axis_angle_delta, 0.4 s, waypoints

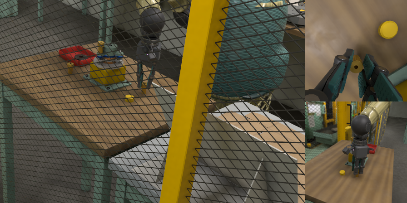R 643 6 49, 0 0 -100, 52 -85 0, 21. Camera 1785 897 726, -71 -53 -46, -64 76 12

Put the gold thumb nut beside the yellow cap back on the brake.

position: 0.2 -1.1 7.4; rotation: 0.00 0.00 1.00 41.6; gripper: 0.0
